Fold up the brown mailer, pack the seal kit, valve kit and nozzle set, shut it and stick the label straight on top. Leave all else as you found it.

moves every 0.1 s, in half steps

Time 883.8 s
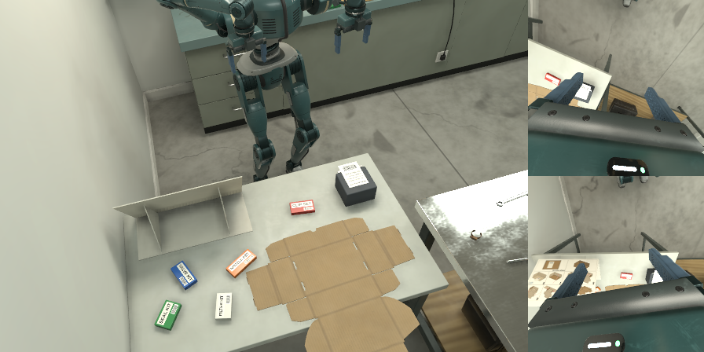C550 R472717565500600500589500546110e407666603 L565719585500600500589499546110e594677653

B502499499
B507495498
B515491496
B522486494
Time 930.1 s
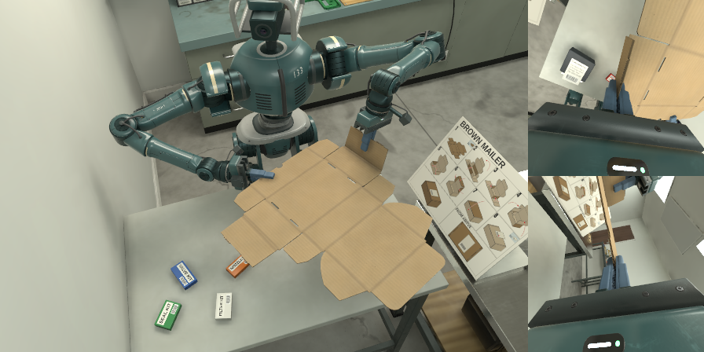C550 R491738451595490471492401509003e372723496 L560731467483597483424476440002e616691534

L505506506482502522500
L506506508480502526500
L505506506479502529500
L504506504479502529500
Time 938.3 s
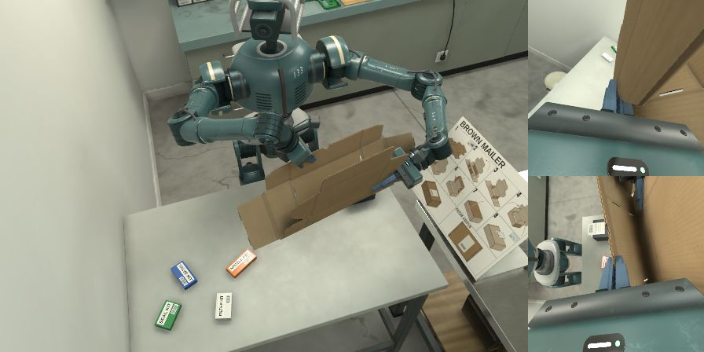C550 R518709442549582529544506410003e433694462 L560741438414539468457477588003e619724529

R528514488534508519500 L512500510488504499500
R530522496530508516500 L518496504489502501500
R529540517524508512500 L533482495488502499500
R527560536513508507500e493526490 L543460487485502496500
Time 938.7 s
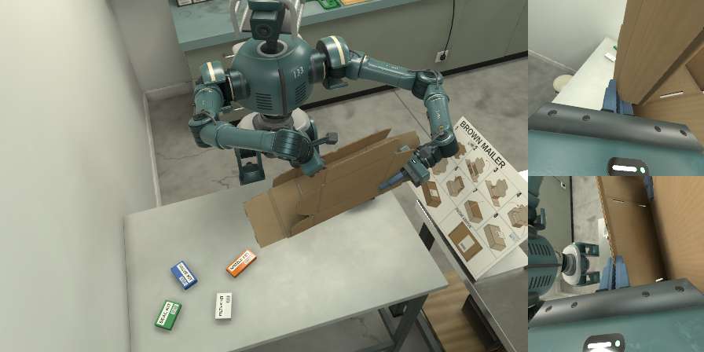C550 R525714444541578548540532414003e447696461 L567739438415539466458487590003e620724531

R518580545495506498500e452524489 L540436486483502497500
R515592544478506491500e432528490 L530422496481504498500e500474500
R518594531467508488500 L520416512481504498500
R525586514462508483500 L513422529485504496500
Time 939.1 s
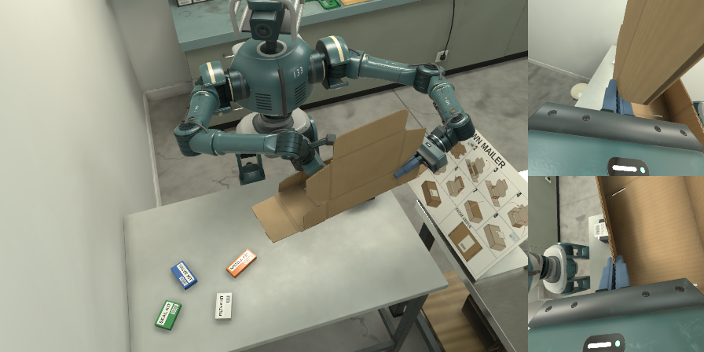C550 R528731453546581536541516410003e436702459 L574724437417538460458503591003e621719532

R531578500461506481500 L508436543487504497500
R537566493461508481500 L508450547492506497500
R541550497464508482500 L518468545498506501500
R541534506464508482500 L527486531506506504500
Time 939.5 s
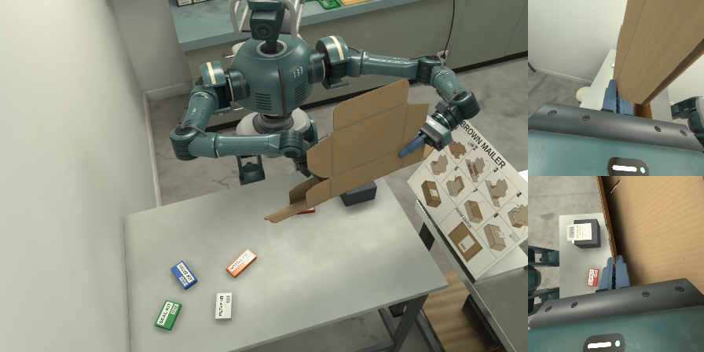C550 R534743454555582515539490409003e431705459 L576714445417538459460510591003e623716539

R528518515464508482500 L530500514512506505500
R515506521465506484500 L524508499514506506500
R505502522465506484500 L518512491516504505500
R503500523464506482500 L516514487519504506500
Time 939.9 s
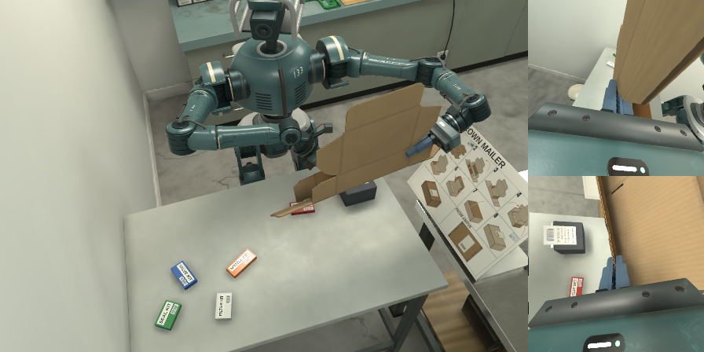C550 R539745459565575489533459415003e429701460 L582715445414537466463500593003e622716536

R501498524462504483500 L517516485521504507500
R501496524463504485500 L516518483522504509500
R501498524463504485500 L514522479527504509500
R501496524463504485500 L513524478530504510500
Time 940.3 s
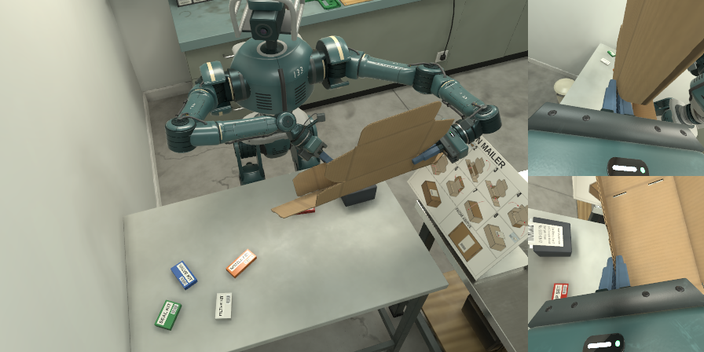C550 R539745465571565472527438426003e428699461 L585717441411536472465485593003e619715528

R499494521463504485500e515512495 L512526474531504509500
R498492519466502486500e519510497 L511528477531502509500
R499492516471502488500e518516495 L506526481527502509500
R500492509478502491500e519516497 L504522487521502507500
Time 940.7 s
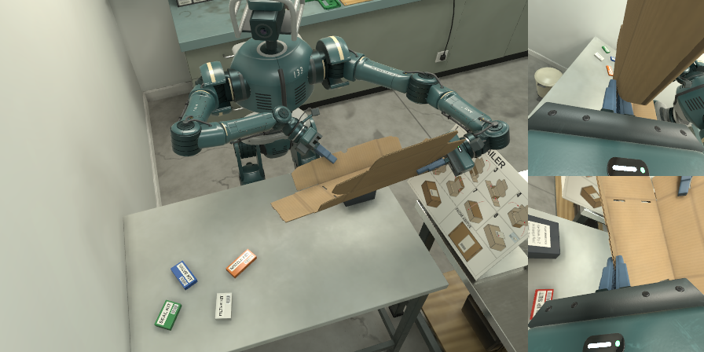C550 R538744470576549457519420443003e432702460 L588722436408534481468463587003e611715516

Re510512497
R503498496494502496500
L495504503504502500500
L496504502
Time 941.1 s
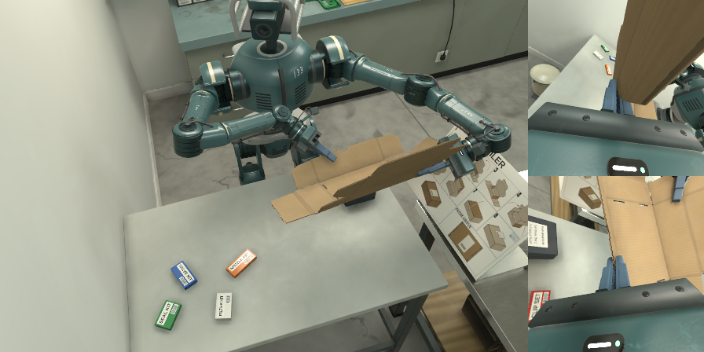C550 R538744471576547456518418445003e433703459 L589723435408534482469461586003e608715513

hold
hold
R502500495497502499525
hold
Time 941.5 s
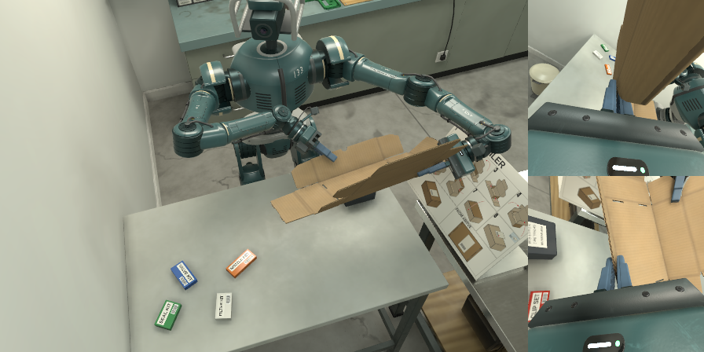C550 R539743470576546455518418446011e433703459 L588723435408534483469460586003e608715512

hold
hold
L500498500
hold
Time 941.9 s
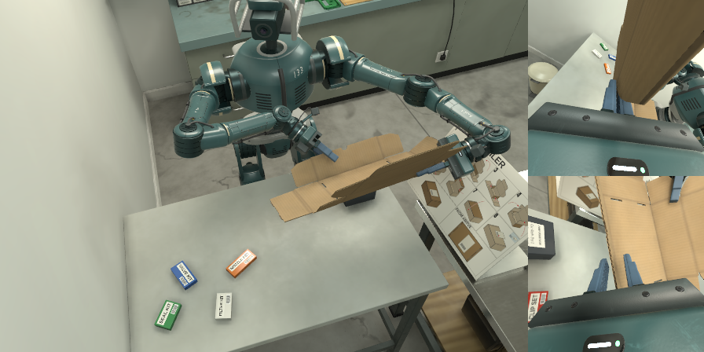C550 R539744470576546454518418446028e433703459 L588723435408535484469459586003e608715512

R492496506
R473482518
R458468528504498500494
R454460528517494498500
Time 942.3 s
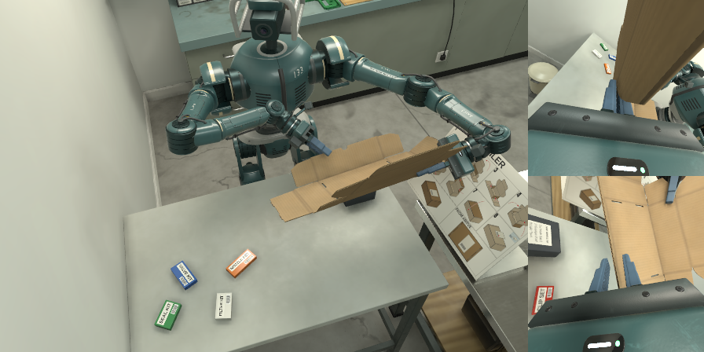C550 R534740473576546455518418445024e429701460 L588723435408535483469459586003e608715512

R454464514527490495491
R452476484531486495500e386494535
R452486459533484495495e386500544
R454490449533486495500
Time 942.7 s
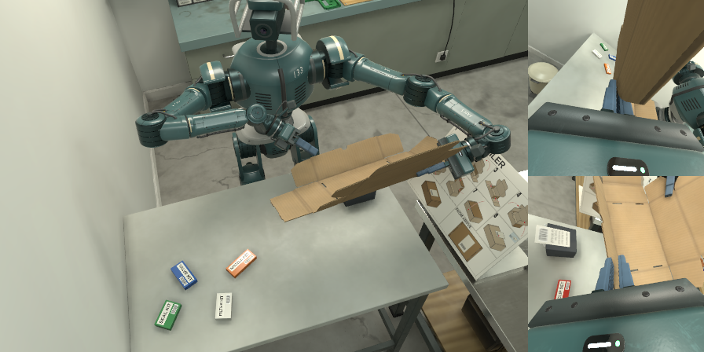C550 R522734470582552476522433429010e407699467 L588723435408535483469459586003e608715512

R456492448530488494497e424510541
R458490447529488495500e438536529
R457490446527488495500e453562517
R456492444527486495495e467570510
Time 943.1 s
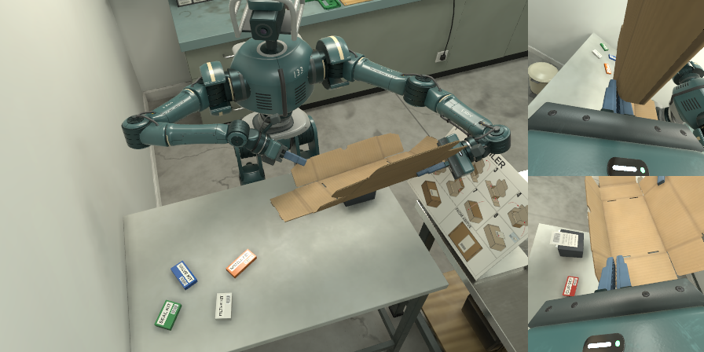C550 R514732460585552491525446420005e393706474 L588723435408535483469459586003e608715512

R457494437527486495500
R462490429524488495500
R476488420516492496500
R492488417508494498500
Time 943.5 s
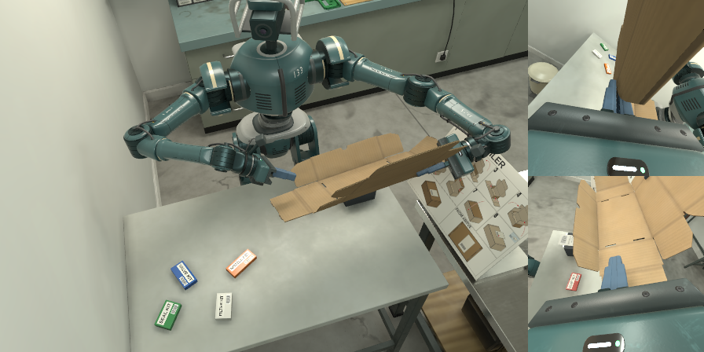C550 R506730442587549507530459414000e392715473 L588723435408535483469459586003e608715512

R508490413
R517492409
R523494408
R526496409e570496465
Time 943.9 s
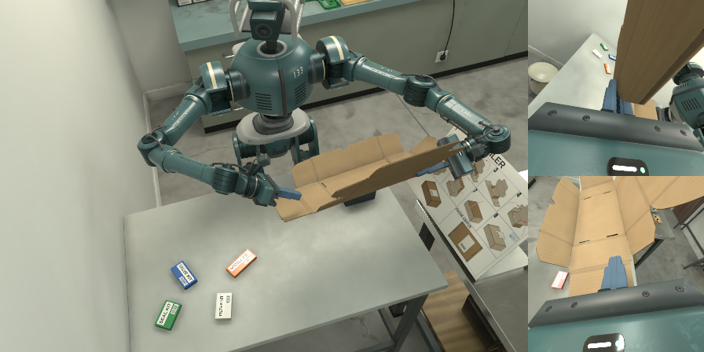C550 R509728423587549509531460414000e404717466 L588723435408535483469459586003e608715512

R527504412e572496470
R532516417e579498471
R537530423
R549530442
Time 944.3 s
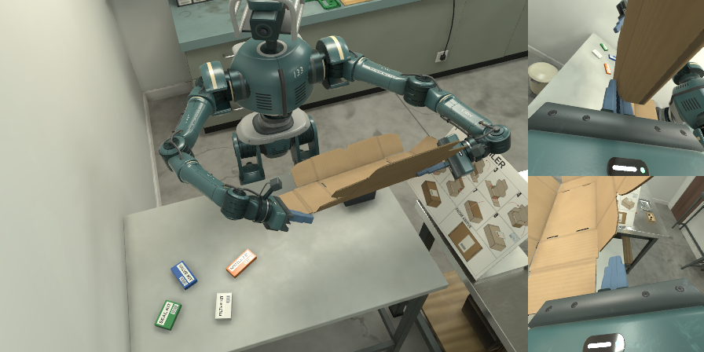C550 R516732406587548509531460414000e421717459 L588723435408535483469459586003e608715512

R565526478
R566506516
R537486551
R505468572
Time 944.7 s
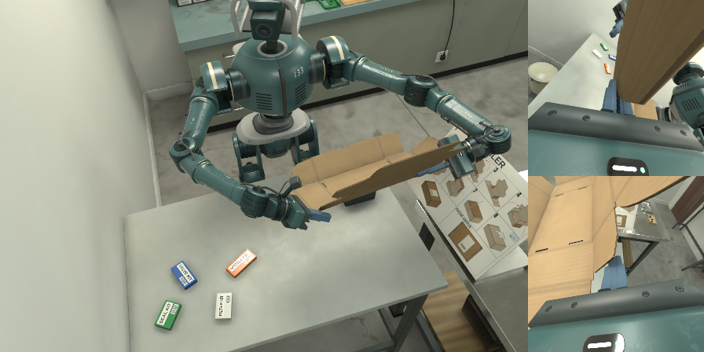C550 R527732411587549508531460414000e428717458 L589723435408535483469459586003e608715512

R490462581
R502464584
R531472579
R557482563
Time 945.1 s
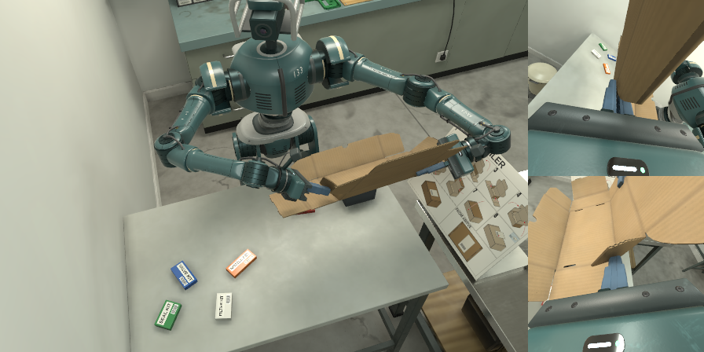C550 R528726426587549508530459414000e418713460 L588723436407534484470459586003e607715512

R576494540e547476492
R581506515500500500500e562488489
R575512498e564502490
R556512492e555506493
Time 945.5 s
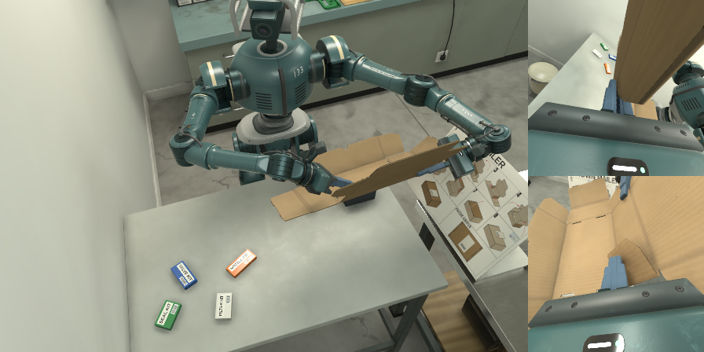C550 R546726430587549508531460414000e430710458 L588723435408535483469459586003e608714512

R528510493
hold
hold
hold
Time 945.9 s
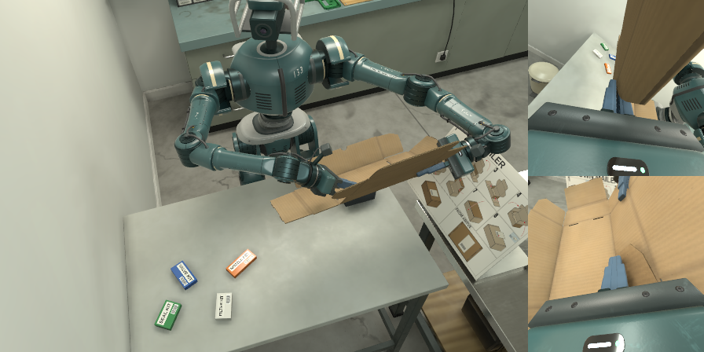C550 R548727430587549508531460414000e434711458 L588723435408535483469459586003e608714512

hold
R466492490500498500500 L494500496499498503500
R431484479500496500500 L485500492499496503500
R406484469502492499500 L472500485500492500500
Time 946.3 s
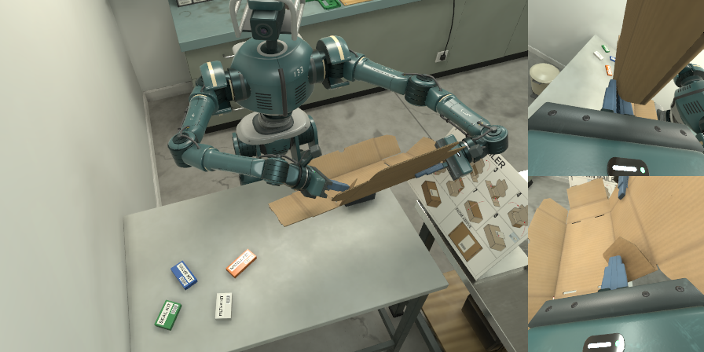C550 R541725428587549509532460414000e429712458 L587724434408534481467460585003e609715514

R401494465502488499500 L461506481500490500500
R406520456502486499500 L458528479498486501500
R415546451502486499500 L456550475496486502500
R423562449504488498500 L456566475496486500500e515526521
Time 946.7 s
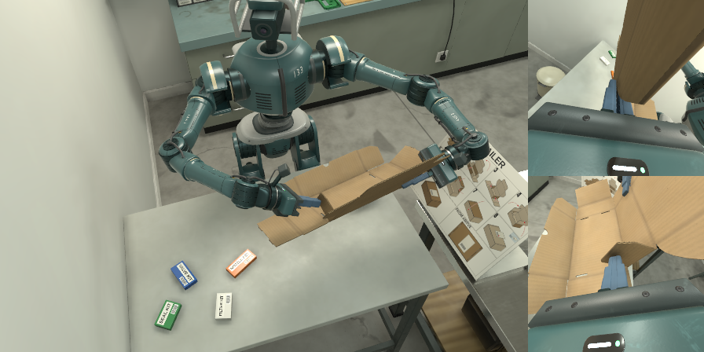C550 R519731417586547519540460417000e421718460 L577731429411534471459461582003e613719518

R428568451505492497500e496532502 L457572477497486499500e512530519
R430572455508496498500 L456570480496486497500e507534514
R430572455510500497500 L457570481495488498500e504530512
R428574456514502497500 L457570481495488498500e500532504
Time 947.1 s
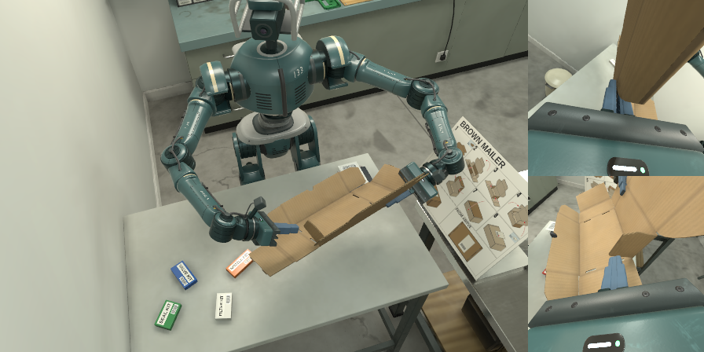C550 R505744409586545523541464416000e420725460 L568744425414535462451464579003e615726521

R426572456517506498500 L459570480494488496500e497532504
R424566460521514498500 L460566482494488496500
R423560463526520498500 L461560484494488496500
R430554468530522501500 L461554486493490495500
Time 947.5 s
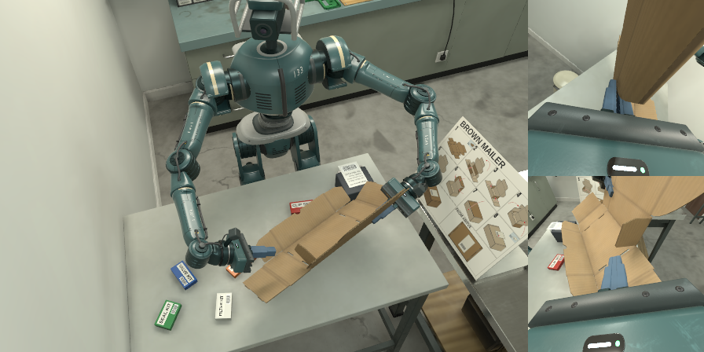C550 R487760399590538521531479407000e422732460 L558760421420535452441470575003e614732522

R443546475530522503500 L466550486494492496500
R455540482531522504500 L471546488495492498500
R463532489531524504500 L477540489496494497500
R471528497530526505500 L483536493496496497500
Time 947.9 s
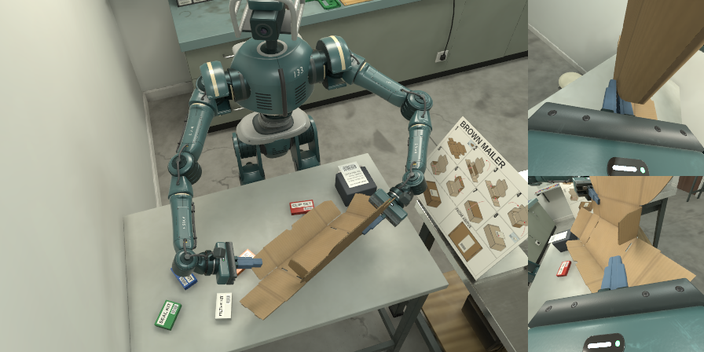C550 R478768396592536514514503401000e423735461 L553769418423535446437475573003e612737521

R471526501528528506500 L488534495496496497500
R476524505528528506500 L492534497496496497500
R482522509528528506500 L495532498496498497500
R485524510528528506500 L497536499
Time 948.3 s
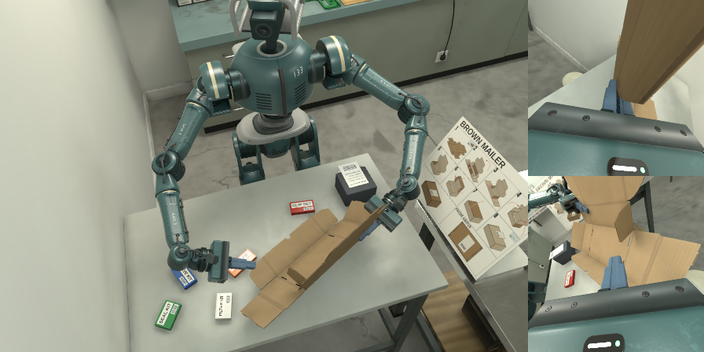C550 R473773397592539503493523403000e408738466 L551777418425536444435478573003e610741520

R485526510526528507500 L497536499497500499500
R487526509524528508500 L497538499
R487524509525528510500 L499540498497498499500
R488526508525528510500 L497542499
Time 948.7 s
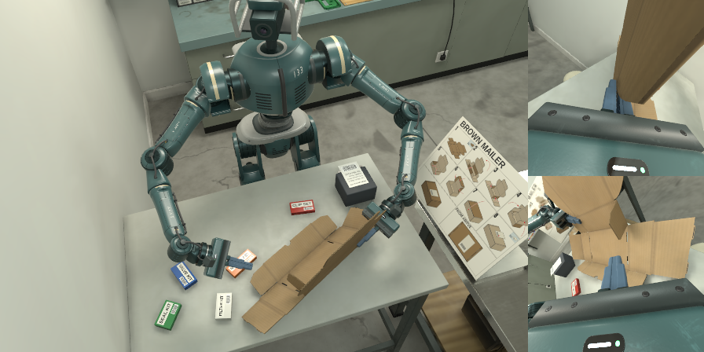C550 R470778399589545492472540413000e399738472 L550785418426536443434480573003e608746520

R490526507525528510500 L499540498
R490526507525528510500 L499538498497500499500
R489524505526530512500 L498540501
R492524506524530512500 L498540501
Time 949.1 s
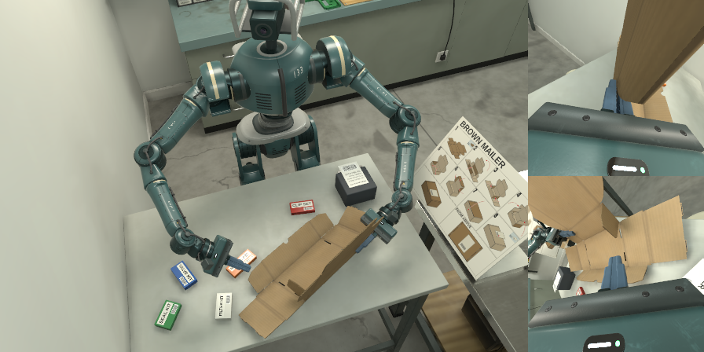C550 R469783400584552484454551428000e393736475 L550793417426536443434481573003e605752520

R492524506523530511500 L497538499497500499500
R492524506523530511500e489470501 L498534501496500497500
R491522509522530512500e489466501 L498528501496498496500
R490516512520532512500e488470504 L498522501496498496500e497506499
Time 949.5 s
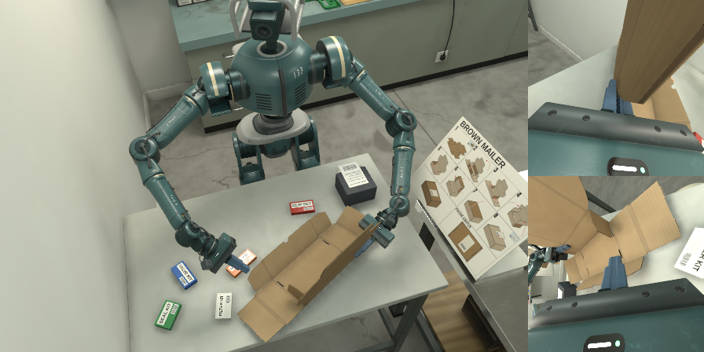C550 R467789402573563475434558452000e390730476 L550801417427536441433484573003e602756520

R491516513521532510500e489470505 L496516502496500496500
R492514515521534510500 L497512504494500496500
R490516516519534511500 L497514504493500495500
R493514517519534511500 L499512503493500495500
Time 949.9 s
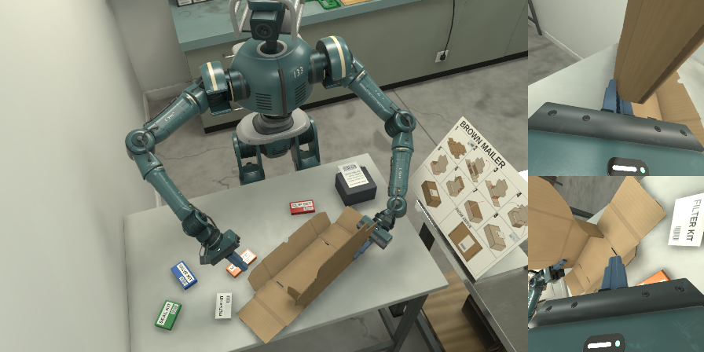C550 R465792405563571469422558475000e389723476 L549804418429536440433489573003e602757520

R493516517519534511500 L497510504496500496500
R493516517518534509500e510462493 L497510504496500496500
R495516521518536509500e510478493 L499510503493500495500
R495516521518536509500e508494494 L499508503493500495500
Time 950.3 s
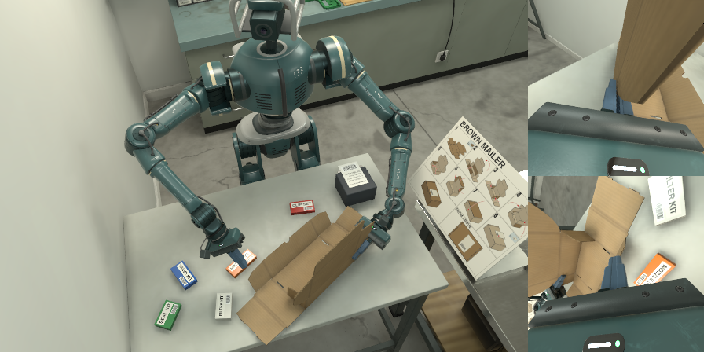C550 R464795409550579465416554503000e391715474 L549806419430536439433494574003e601759521

R496516520518536509500e506504495 L497506504496500496500
R496516520518534509500e504512496 L497504504496500496500
R498516519515530508500e504514496 L496502502494502496500
R498514514510524506500 L498502501
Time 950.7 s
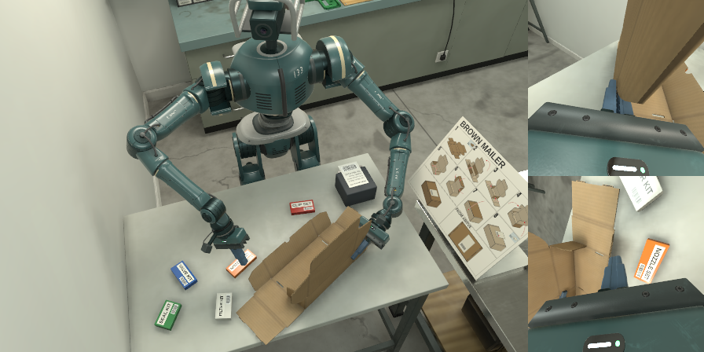C550 R464799413536587465417547529000e392717474 L548807419431536438433499574003e601759522

R499510512506518504500 L498500501496500497500
R498504505505510502500
R499502503503504501500
hold
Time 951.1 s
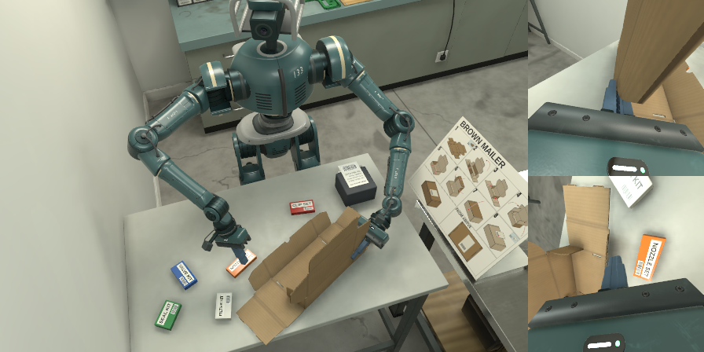C550 R463800415531588466419544538000e393717473 L548807419431536437433501574003e601760522

hold
R503526496504500504500
R509548491508502507500 L500500500
R521548476508502507500
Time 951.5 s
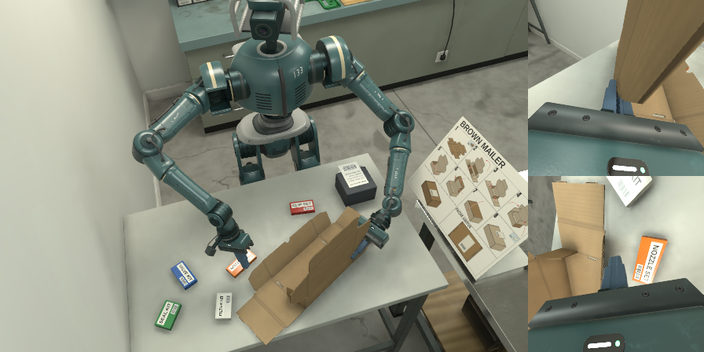C550 R465807413528591469418540541000e396719470 L548807419431536437433501574003e601760522

R534530461505502506500
R543504452506500508500
R553482453508500507500
R565472474
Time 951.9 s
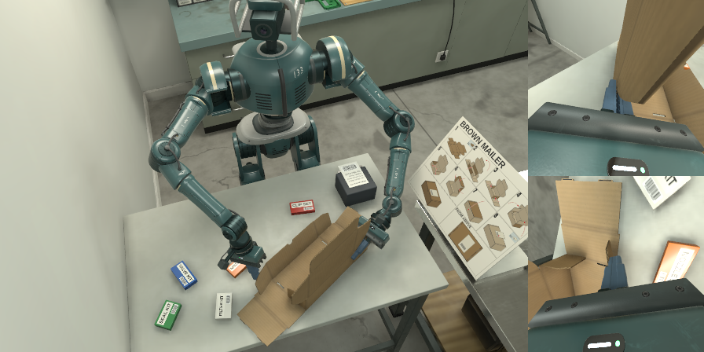C550 R475807404524593473416533543000e410722463 L548807419432536437432501574003e601760522

R574474501499500498500e547482483
R571482529489500492500e522478491
R557492552484500486500
R536506567483500484500
